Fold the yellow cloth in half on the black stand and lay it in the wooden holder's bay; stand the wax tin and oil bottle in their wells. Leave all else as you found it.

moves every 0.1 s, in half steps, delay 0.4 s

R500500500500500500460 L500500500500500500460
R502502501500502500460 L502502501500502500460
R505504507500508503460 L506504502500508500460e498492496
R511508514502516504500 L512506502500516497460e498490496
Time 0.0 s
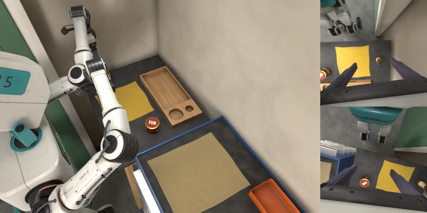C552 R442699396500600500445500584128e468642327 L408699485500600500445500584128e417662417

R518512520502524504460 L519508502498524496460e497488497
R521516525501530506460 L523512506498530496460e496488499
R523516529502534507473 L525514507499534494460e496488499
R523518529504536508500 L526514506499536494480e494484498
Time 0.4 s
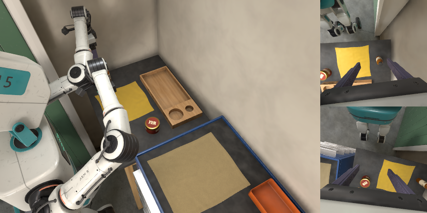C552 R442700397499600500449499586097e468643327 L409700485500600500449500586091e417661416

R524518527504536508500 L526512506501536496500e491478498
R526516529502534507500 L526512506500534497500e489476501
R524516530502534507500 L526512506498534496500e488478505
R524518530502534507500 L526514506499536494500e488478505
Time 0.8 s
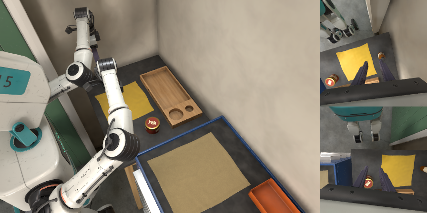C552 R447703403494600502470496595041e469645329 L414703486504600498470503595041e416658416

R523518529502534507500 L526514503499536494500e491486505
R520518529502536507500 L523514501499534494500e495494506
R516518531502536507500 L521518499499534494500
R512518530505534507500 L521520496499534494500
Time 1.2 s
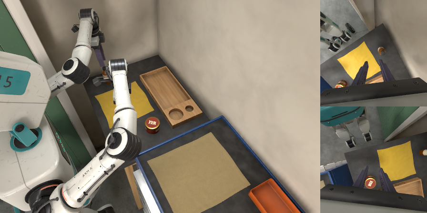C552 R452707409489599506497494600041e469648331 L419705488506600496497504600041e414654417

R507520529505534507500 L519522492498534496500
R503522528502536507500 L516524490498534496500
R499522530502534507500 L514526489499536494500
R496524530502534507500 L513526485499536494500
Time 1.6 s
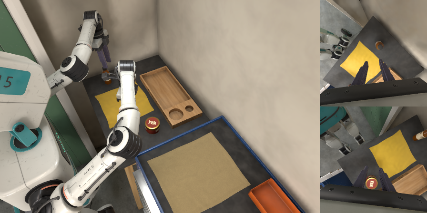C552 R456711416486598510524493597041e469651334 L425709488508599493524505597041e412652418

R494524529502536507500 L512526482499534494500
R493524531504534508500 L512528482498534496500
R493524531504534508500 L512528482498534496500
R494524529502536507500 L512528482499534494500
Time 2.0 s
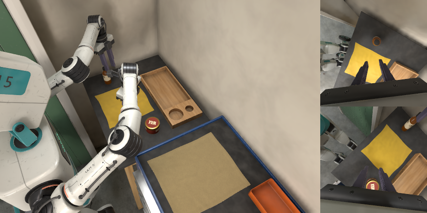C552 R457716422484597516549493587041e470654336 L428714485510599490550504587041e413654418

R494522529502536507500 L512528482499536494500e501498493
R494522529502532507500 L511526483500534497500e497490497
R494522529502530507500 L510524485500532497500e497490497
R497518523503526505500 L509520489500526497500e498494499
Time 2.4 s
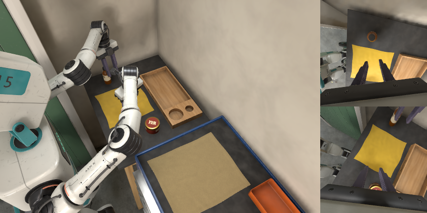C552 R456721429484596522571496570041e469656339 L431721481510599486571503571041e414655416

R497512513503518503500 L506512492500516497500e497494500
R499506507502510501500 L504506495500508497500e497494500
hold
hold
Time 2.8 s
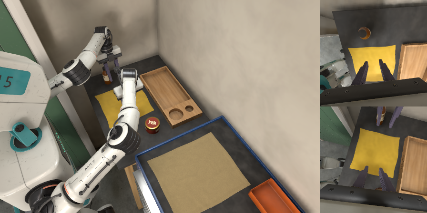C552 R454726435485595527586500550041e467658342 L433726478509598483586501550041e414654415

R500502500 L500502500
R500510497 L498512499
R500526497 L500526497499500502500
R501548496 L500548497e501506506
R503568497 L503568497e501508506
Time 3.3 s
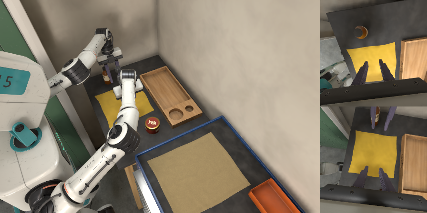C552 R454727437486595529589500545041e467658342 L434728477509598482589499545041e414653415

R501572496e507526504 L503572497500502500500e506520505
R500566497e503524505 L500566497e509526505
R500552500e503522505 L498552499
R500538500 L499538502
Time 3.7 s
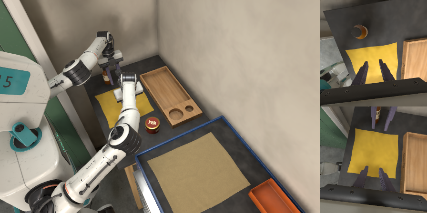C552 R454733436486595529589500545041e468661342 L434734476509598482589501545041e414655416

R500526500 L500526500
R500520500 L500518500
L500510500
R500502500
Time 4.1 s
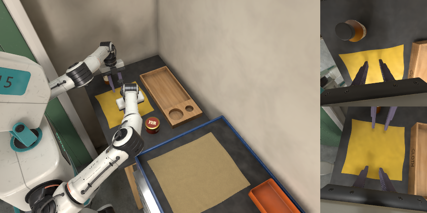C552 R454747436485595529589500545041e470666343 L434748476508598481590501544041e416659417

hold
hold
hold
R500502500 L500502500
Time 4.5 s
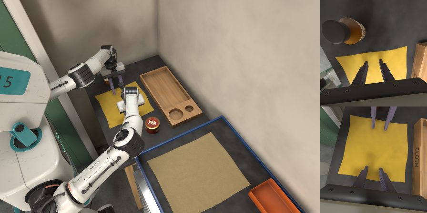C552 R454752436485595529589500545041e470669344 L434752476509598482590501544041e416661418

L501506498
R500502500 L501508498
R500502500 L501506498
R500504500 L500508500
R499504502500500500493 L500508500500500500493
R500502503
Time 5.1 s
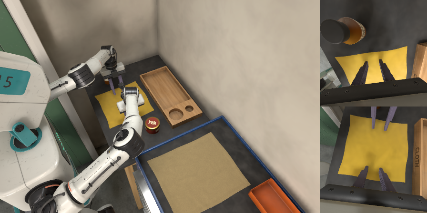C552 R454752436486595529589500545041e470669344 L434753476509598482590500544041e417662418

hold
L501508498500500500504
R500502500 L500506500500500500505
R499504502
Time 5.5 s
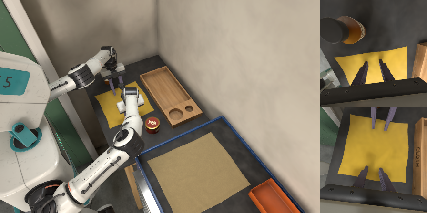C552 R454752436486595529589500545041e470669344 L434753476509598482590500544041e417662418

R499504502500500500494 L500506500499500502492
L501508498
R502506501
L498508499
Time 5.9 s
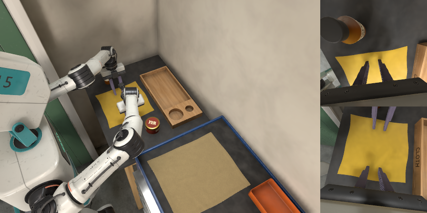C552 R454753436486595529589500545034e470669344 L434753476509598482590500544036e417662418

R502506501500500500493 L498508499500500500493
hold
R500504500
hold
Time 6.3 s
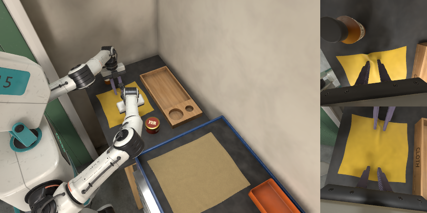C552 R454753436486595529589500545028e470669344 L434753476508598482590500544028e417662418

R502504501500500500497
R502504501500500500509
hold
hold
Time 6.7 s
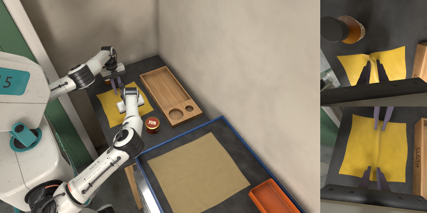C552 R454753436486594529589500545022e470669344 L434753476509598483590500544022e417662417

hold
hold
hold
hold
R500502500500500500490 L500506500497500500490
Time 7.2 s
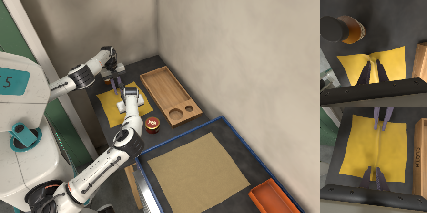C552 R454753436486594529589500545020e470669344 L434753476509598483590500544022e417662417

R501500498500500500490 L500504500497500500490
R501500498498500499490 L500504500500500500490
hold
R500500503500500500500
R502500501500500500495 L500504500499500502494
R500502500500500500495 L498504499499500502494
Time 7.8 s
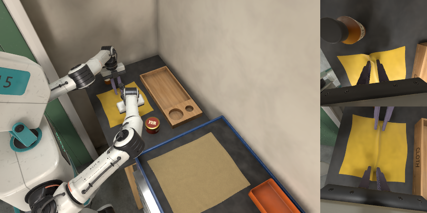C552 R454753436485594530589500545021e470669344 L434753476508598482590500544022e417662418

R500502500500500500495 L498504499500500500500
R500500500
L500504500
hold
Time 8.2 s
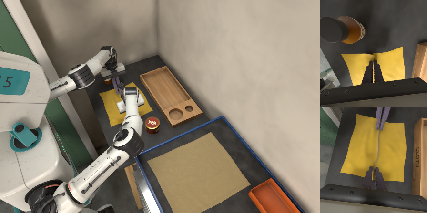C552 R454752436486595529589500545011e470669344 L434753476508598482590501544005e417662418

hold
R505488504 L503490503
R509472505 L509474505501500498500
R516450508503500497500 L518448510502500494495
R527430512504500495500 L525428513502500494500
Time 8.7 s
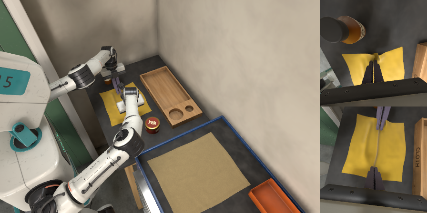C552 R454753436486595529589500545002e470669344 L434753476508598482590500544004e417662418

R537418518505500491500 L534418518504498493500
R543418523506500489500 L543418523504498488500
R556426530509500486500 L556426530508500484500
R567434534511498483500 L565436535511500480500
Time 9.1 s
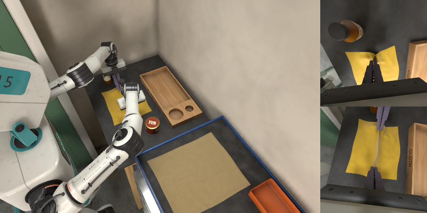C552 R457744437487594530589498545002e469667343 L437745477511598483590498544003e416660417

R571444537512498482500 L569444536512498479500
R567450534512500482500 L565450535509498479500
R551464526510500485500 L548464526507500485500
R530480517506500489500 L530480517506500489500
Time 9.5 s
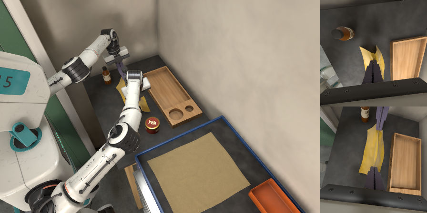C552 R468727443496593536589487545002e467661344 L448728483520597488589487544002e413654419

R513502506 L515502507
R500522500499500502500 L500522500499498502500
R489548494495500506500 L489548494496500507500
R479566491494500508500 L479566491495500509500e509518502
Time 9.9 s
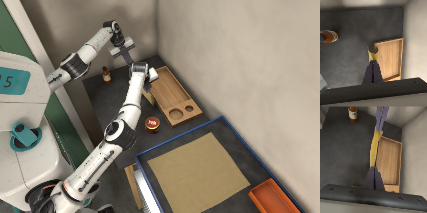C552 R480718449506590543586474544002e464660346 L460718489532595494586474544002e411653423

R466570482493500512500 L466570482493500512500e508516496
R455566476491500514500 L453568475493500515500
R450562472491500514500e512510492 L449562471493500515500
R446558471491500514500 L448556473493500515500
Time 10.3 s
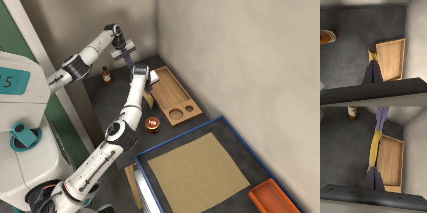C552 R480725449504591541586476544002e464663347 L459725489530595493586476544002e412655423

R449548474493500512500 L449550474493500515500
R452542476493500512500 L451542475493500512500
R453538475492500509500 L452536476494500511500
R453536475494500508500 L454534478495500509500
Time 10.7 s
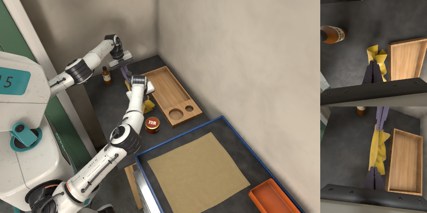C552 R470739444495593535588487546002e467667346 L449740483520597488588487546002e414658421

R462526480496500507500 L464528481496500507500
R475518487498500506518 L475518487498500506518
R488510493497500503500 L488510493
hold
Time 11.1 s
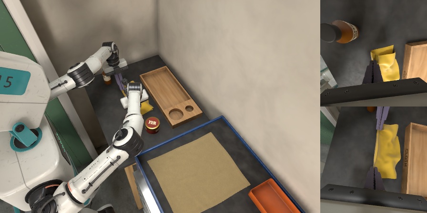C552 R459748438488595530589497546002e469669344 L438749478512598484589497546002e416661419

L500500500
R499498502
hold
hold
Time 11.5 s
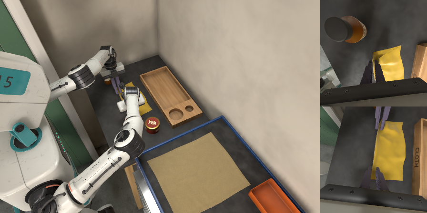C552 R454752436485595529589500546021e470670344 L434752475509598482589500546020e417662417

hold
R500500500500500500480 L500500500500500500480
hold
hold
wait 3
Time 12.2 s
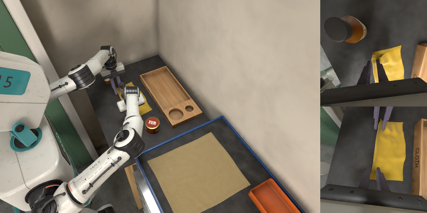C552 R454752436485595529589501546020e470670344 L434752476509598482589500546020e417662417

hold
hold
hold
hold
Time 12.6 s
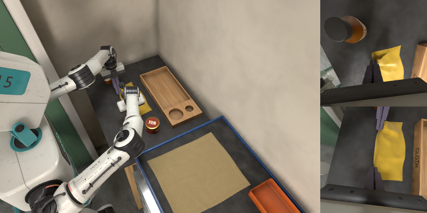C552 R454752436485595529589501546002e470670344 L434752475509598482589500546002e417662417

R504488501501500498500 L503488503
R509472505503500497500 L509472505500500497500
R516448508504500495500 L516448508502500494500
R524428512504500493500 L524428512504502493500
R534416515506500489500 L533416517506502489500e484460497
R540414520510500485500 L540414520507500485500
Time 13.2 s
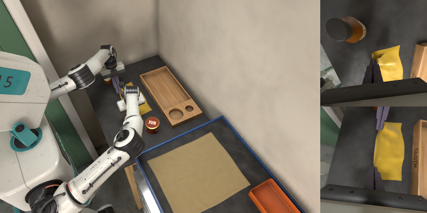C552 R455750436485594529589500546002e470669344 L434750476509598482589500546002e417662417

R555416524513500477500 L554416526511500478500
R567420529517500473500 L566420530516500471500
R574430532520498470500 L574428532518498468500
R579440533520498470500e491474492 L580438535518498468500
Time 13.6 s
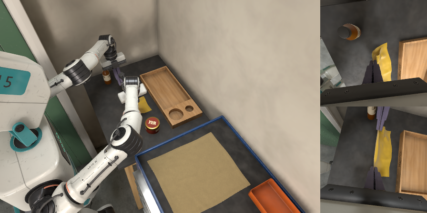C552 R461734439491594533589492546002e469662342 L440734479516598486589492545002e414655416

R585454536520500470500 L585454536517500467500
R590468538521500468500 L589470537518500466500
R595486539521498468500 L596488537518500466500
R600498538521498468500 L602500540519498467500
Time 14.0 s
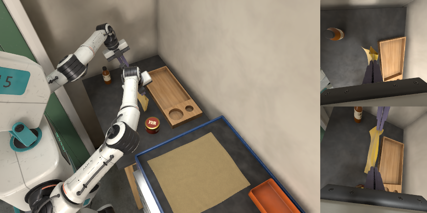C552 R476717445510589545584468544002e467655340 L455717485536593497585469543002e411648415

R605508539521498468500 L604508541519498467500e508526519
R602510540520498470500 L603510538518498466500e506530528
R596508537518498471500 L596510537517498467500
R587508532517498473500 L586508534516498471500
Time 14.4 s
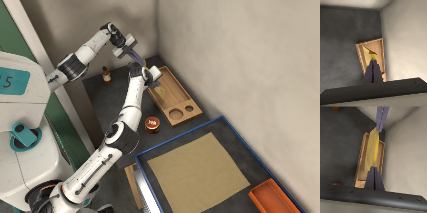C552 R496711454529576558573444538002e466654340 L475712493558581508574444537002e411649417

R563506523512498479500 L563506523512500479500
R537504515509500486500 L537504515507500488500e510534510
R518502507 L518502507504500493500e509524502
hold
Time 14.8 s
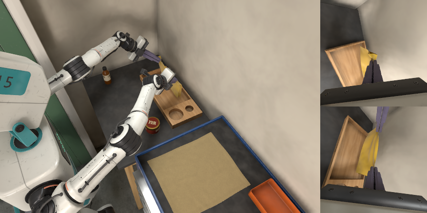C552 R518713462543560568558424530002e468663343 L497713501575564518558424530002e412656423

hold
hold
hold
hold
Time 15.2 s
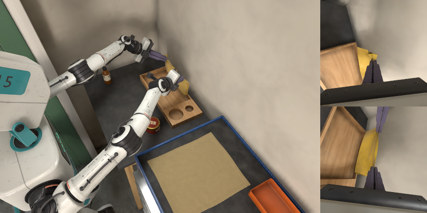C552 R525713464547552571551418526002e468669346 L505714504580556520551418526002e414663426

hold
hold
hold
hold
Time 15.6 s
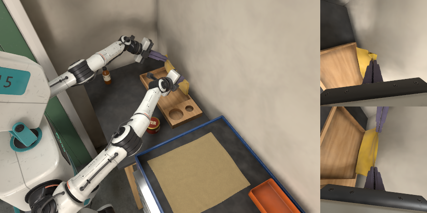C552 R525714464547552571551418526002e468669346 L505714504580556520551418526002e414663426

hold
hold
hold
hold
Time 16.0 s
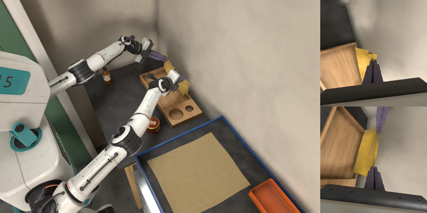C552 R525714464547552571551418526002e468669346 L505714504580556520551418526002e414663426

hold
hold
hold
hold
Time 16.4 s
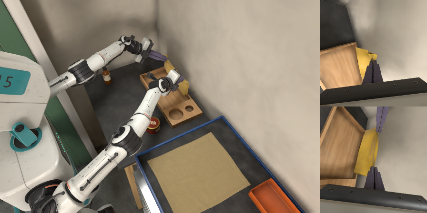C552 R525714464547552571551418526002e468669346 L505714504580556520551418526002e414663426

hold
R498510499 L498512496
R497524495 L497524495
R495542491e512508489 L495540491499498502500
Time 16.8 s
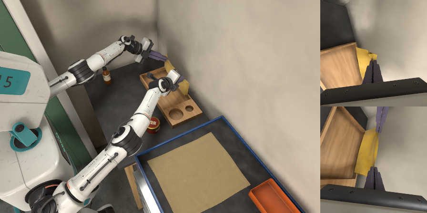C552 R525714464547552571551418526002e468669346 L505714504580556520551418526002e414663426

R489554486497500503500 L489554486499498504500
R480564484493500512500 L480564481496500512500
R471566482488500518500 L470568480489500520500
R462564480485502524500 L461564481486500527500
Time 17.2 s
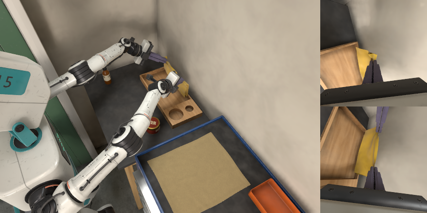C552 R524717464547552571551418526002e468670346 L504718503580556520551418526002e414664425

R459558477483502527500 L458558479484502529500
R455550476483502527500 L457552477484502529500
R453546475484502526500 L454548478486500527500
R454542478484502526500 L454542478487500525500
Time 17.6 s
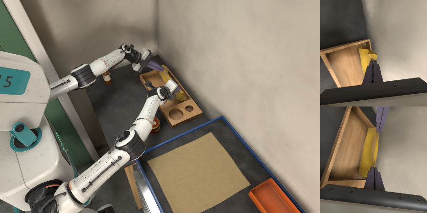C552 R519731460542561567559426531002e471673344 L499732499573566518559426531002e416667423

R457540477484502523500 L457538477487500525500
R467528483489500517500 L467528483489500520500
R480516489493500512514 L480516489494500511514
R492508494 L491508495498500506500
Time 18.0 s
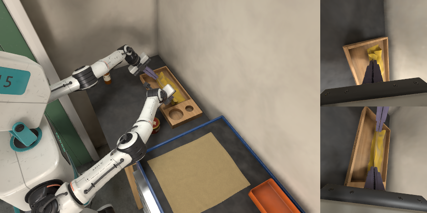C552 R510742455529576558573443538002e471676344 L489743495558581509573443538002e417669423

R496502499 L497502497
R500496500 L500496500
hold
hold
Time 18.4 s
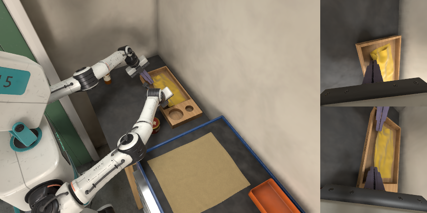C552 R504747451520583552579455541002e471679345 L483748491548588504579455541002e417671424

hold
R500488500 L500488500
R498474499 L498472499
R498458496500502500500 L496456499
